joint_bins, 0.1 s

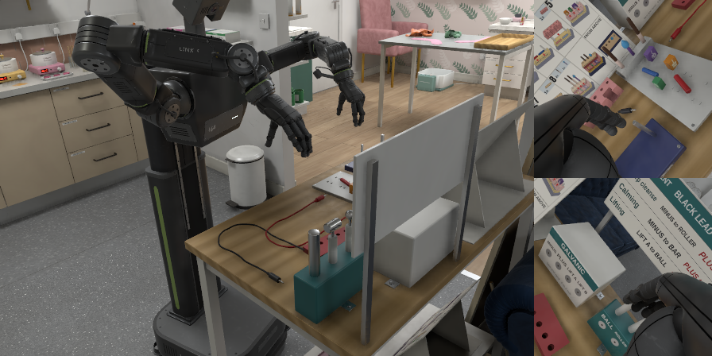R joints -17 133 26 115 100 -49 50, 504 -262 1130, 0 0 -100, 100 0 0, 81, tips 13 -10 103, 18 89 104, 3 90 105, -11 90 102, -24 88 86. L joints 120 77 -111 129 86 -66 29, 427 253 1026, -12 7 -99, -90 42 14, 79, tips 12 7 104, 20 -85 106, 5 -85 106, -9 -34 56, -18 -33 50. Torso joints 700. Base. Camera 970 -1052 1495, -50 75 -43, 85 53 -6

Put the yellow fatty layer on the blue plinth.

128 128 128 128 128 128 128 255 128 128 128 128 128 128 128 128 128 128 128 128 128 128 128 129 128 130 130 131 125 127 255 128 128 128 128 128 128 128 128 128 128 128 128 128 128 128 128 128 128 128
